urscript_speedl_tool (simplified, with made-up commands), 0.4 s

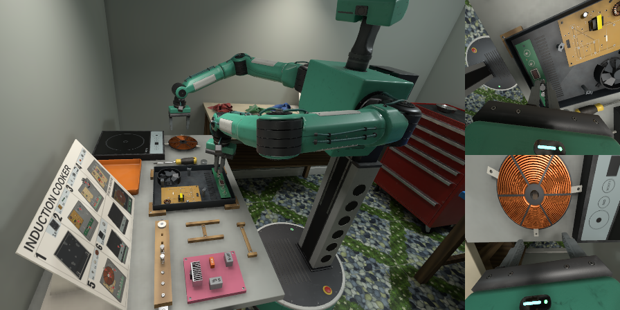R -231 593 1264, 0 100 0, -91 0 -40, 80. L 12 556 829, 1 100 0, -96 0 29, 11. Base. Camera 661, 6 50 86, 99 -12 0

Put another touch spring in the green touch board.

right: speedl(in_tool([0.000, 0.000, 0.000, 0.00, 0.00, 0.00]), a=5)
right: rq_move(68)
left: speedl(in_tool([-0.047, -0.008, 0.043, -0.01, 0.01, -0.04]), a=5)
left: rq_move(255)
set_base([0.000, 0.000, 0.000])
